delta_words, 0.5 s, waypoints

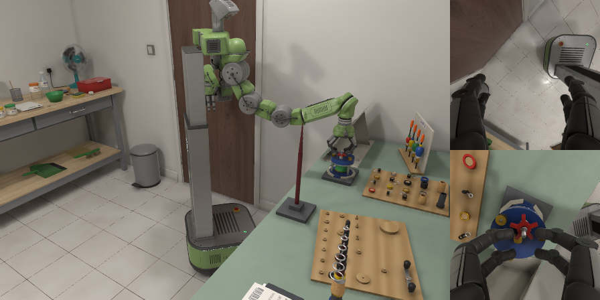R 543 692 1461, 0 100 0, -99 0 17, 30, tips 19 -23 130, 18 23 131, -18 23 131, -18 -22 131. L -127 696 2303, 0 100 0, 19 0 -98, 126, tips 18 74 147, 18 -74 147, -18 -74 147, -18 74 147. Base. Camera 820, -1 41 91, 100 3 0

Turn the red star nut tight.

R right 19 down 3 near 15 cw 61 close 1t500500501i500500500m500500500r500500500 L away 1 tipaway 0 B499500500
